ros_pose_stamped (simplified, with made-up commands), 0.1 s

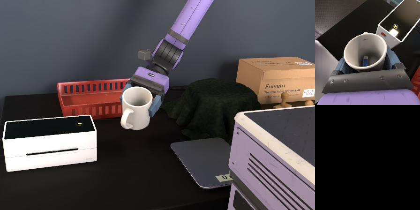R 604 419 123, -53 61 -59, 65 74 17, 77. Camera -238 666 485, 87 -31 -38, -32 -95 6
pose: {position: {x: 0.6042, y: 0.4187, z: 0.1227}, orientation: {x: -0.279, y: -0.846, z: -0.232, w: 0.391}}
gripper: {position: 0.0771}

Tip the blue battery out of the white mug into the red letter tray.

pose: {position: {x: 0.6500, y: 0.4187, z: 0.1353}, orientation: {x: -0.312, y: -0.853, z: -0.261, w: 0.325}}
gripper: {position: 0.0671}
